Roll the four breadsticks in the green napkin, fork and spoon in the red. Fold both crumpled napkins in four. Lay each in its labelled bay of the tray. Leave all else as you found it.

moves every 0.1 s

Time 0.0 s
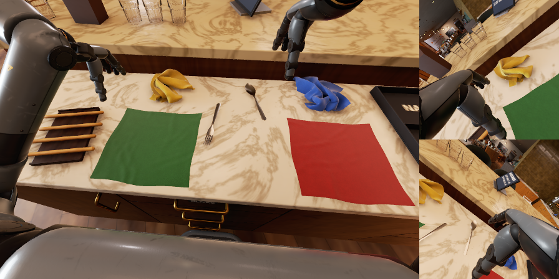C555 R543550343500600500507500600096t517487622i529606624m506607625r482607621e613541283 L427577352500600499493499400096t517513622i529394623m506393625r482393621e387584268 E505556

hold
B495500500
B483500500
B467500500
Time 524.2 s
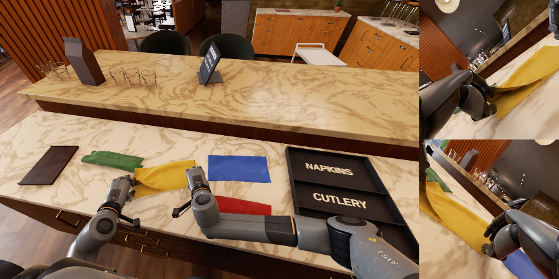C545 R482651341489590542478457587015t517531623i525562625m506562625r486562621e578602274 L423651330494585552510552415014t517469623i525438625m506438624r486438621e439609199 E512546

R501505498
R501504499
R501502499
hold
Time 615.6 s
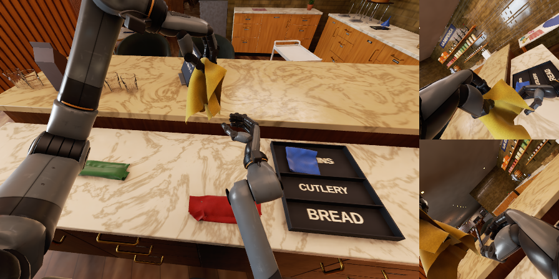C545 R515585353425500567566486574024t517526624i525567625m506567625r486567621e547623223 L497542355528595512412530462000t517457621i524443624m506442624r487446621e418570307 E506546

hold
hold
hold
hold
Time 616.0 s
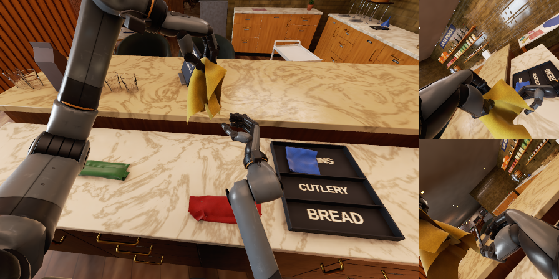C545 R515585353425500567566486574024t517526624i525567625m506567625r486567621e547623223 L497542355528595512412530462000t517457621i524443624m506442624r487446621e418570307 E506546

hold
hold
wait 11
R502498501502499501500 L503496500500499500500
R505495502503499503500 L506492500500498500500
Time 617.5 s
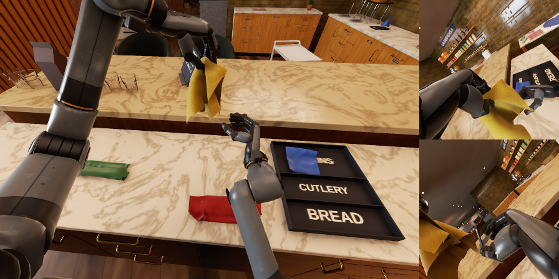C545 R516584354425499566566485574024t517526624i525567625m506567625r486567621e547623223 L497541356528595512413530462000t517457621i524443624m506442624r487446621e419569308 E506546

R507493504504498505500e510502507 L510487500500497500500
R509491505506497506500e514502509 L513483500500496500500
R511489506507497507500e510502509 L516481500500495500500
R512487506508497508500 L517479500500495500500e515484509
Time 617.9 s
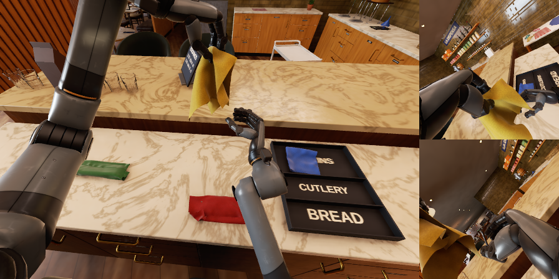C545 R519580356423487563564485575024t517526624i525567625m506567625r486567621e551624226 L502535356527595514415530457000t518457621i524443624m506442624r487446621e422563311 E506546

R511488507508496508500 L516478499500495500500e526490510
R511487507508496509500 L515478500500495500500e541500510
R511488507507497509500 L516479501500495500500e549500509
R512487507507497508500 L517479501500495500500e546496506
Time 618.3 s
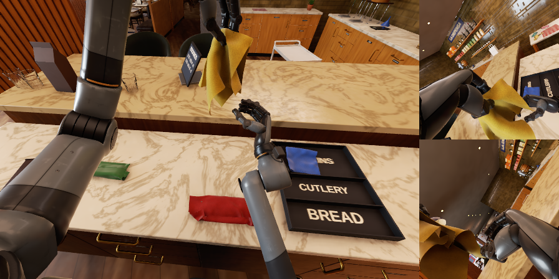C545 R523574358423472557562484577024t517526624i525567625m506567625r486567621e552624231 L508527356526595515418530452000t518457621i524443624m506442624r487446621e438561315 E506546

R511487507508497508500 L517479500500495500500e540493503
R510487506508496508500 L516479499501495500500e536490501
R509488506507497508500e503499513 L514480499501495500500e531487500
R508489506506497507500e503500513 L513481499500496500500e525487499
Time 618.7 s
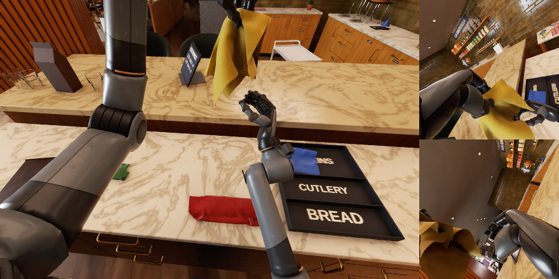C545 R528569361424457549560483578024t517526624i525567625m506567625r486567621e553624237 L515518356525595517421530446000t518457621i524443624m506442624r487446621e453557316 E506546

R507491505505498505500e501500510 L511486500500497500500e519489499
R505494503503499504500e501499507 L508490500501497500500e513492499
R502497501502499502500e501500503 L503495500
Re500500501 L500498499
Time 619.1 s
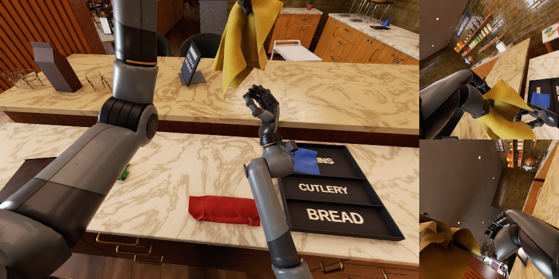C545 R531564363426448543559482579024t517526624i525567625m506567625r486567621e553623240 L519512356524595518424530442000t518457621i524443624m506442624r487446621e459553316 E506546

L499500500500500500500
L499500500
L500500500
hold
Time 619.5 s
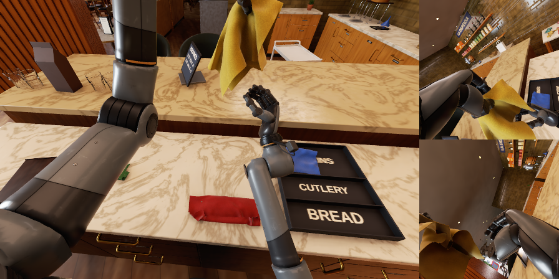C545 R531565363426448543559482579024t517526624i525567625m506567625r486567621e553624240 L519512356524595518424530442000t518457621i524443624m506442624r487446621e459553316 E506546

hold
hold
hold
hold
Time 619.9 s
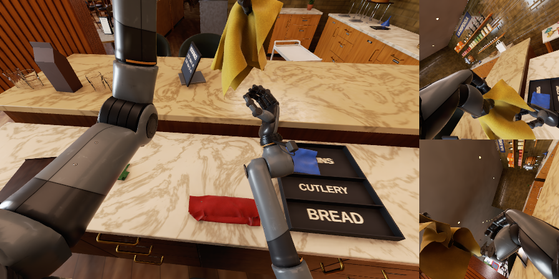C545 R531565363426448543559482579024t517526624i525567625m506567625r486567621e553624240 L519512356524595518424530442000t518457621i524443624m506442624r487446621e459553316 E506546

hold
hold
hold
hold
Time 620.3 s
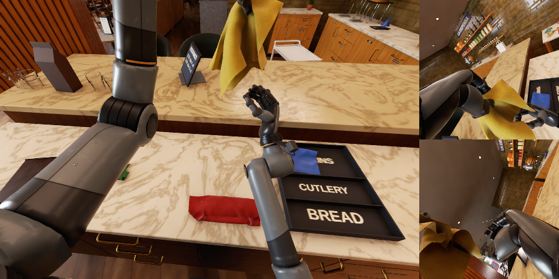C545 R531565363426448543559482579024t517526624i525567625m506567625r486567621e553624240 L519512356524595518424530442000t518457621i524443624m506442624r487446621e459553316 E506546

hold
hold
hold
hold
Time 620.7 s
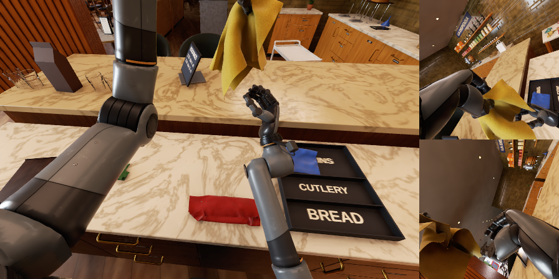C545 R531565363426448543559482579024t517526624i525567625m506567625r486567621e553624240 L519512356524595518424530442000t518457621i524443624m506442624r487446621e459553316 E506546

hold
hold
hold
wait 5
R498500501499500501500
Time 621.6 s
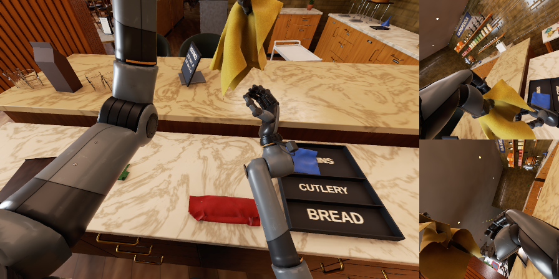C545 R531565363426448543559482579024t517526624i525567625m506567625r486567621e553624240 L519512356524595518424530442000t518457621i524443624m506442624r487446621e459553316 E506546

R495500502498499501500
R492499503498498501500
R490498503498498502500
R488498504497498502500
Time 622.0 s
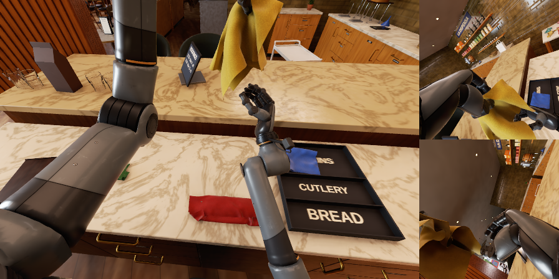C545 R527564364427447543557486581024t517526624i525567625m506567625r486567621e552623241 L519512356524595518424530442000t518457621i524443624m506442624r487446621e459553316 E506546

R488498504497498501500
R489497505498499501500
R489497505499499501500 Lm500507497
R489496505
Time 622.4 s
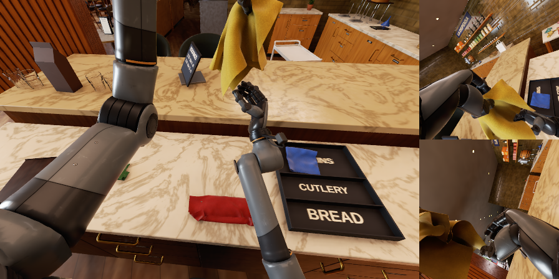C545 R522563366426448543556489582024t517526624i525567625m506567625r486567621e549623243 L519512356524595518424530442000t518457621i524443624m506442624r487446621e459553316 E506546

R489495505e496498506
R490494505
R492494504
R495495504
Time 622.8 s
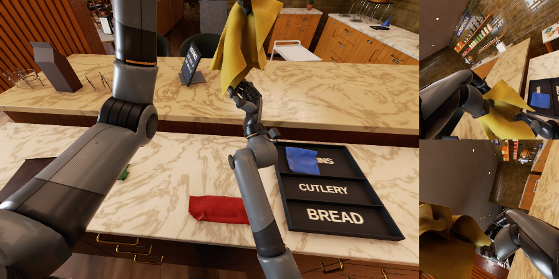C545 R518561368426447543556489582024t517526624i525567625m506567625r486567621e547622246 L519512356524595518424530442000t518457621i524443624m506442624r487446621e459553316 E506546

R496496503
hold
hold
hold
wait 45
